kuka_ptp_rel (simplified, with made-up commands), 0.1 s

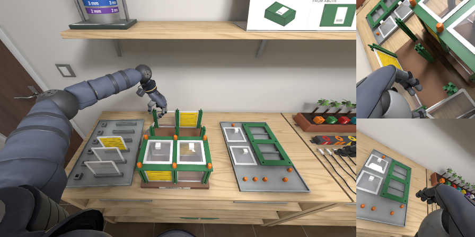R joints 43 99 -32 131 78 -65 41, 421 -370 350, 0 0 -100, 100 0 0, 96, tips 15 -12 123, 21 106 124, 4 106 125, -13 107 122, -28 104 102. L joints 83 47 -85 73 98 -78 -50, 588 305 222, -10 35 -93, -25 90 36, 32, tips 14 -23 124, 25 -70 126, 5 -70 126, -10 -40 66, -21 -40 59. Torso joints 840. Base. Head 18 44. Camera 128 26 695, 68 22 -70, 31 -95 0

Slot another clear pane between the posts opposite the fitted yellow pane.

R: PTP_REL {A1 -0.04, A2 0.09, A3 -0.13, A4 0.11, A5 -0.11, A6 0.17, A7 0.11}
L: PTP_REL {A1 -0.85, A2 -1.87, A3 -1.44, A4 -0.72, A5 -2.58, A6 -0.06, A7 1.36}
L: GRIP(30.8)
L: SET_thumb({thumb_x 0.8, thumb_y -1.1, thumb_z 0.5})
L: SET_middle({middle_x 0.9, middle_y 1.2, middle_z -1.1})
SET_torso({t1 0.8})
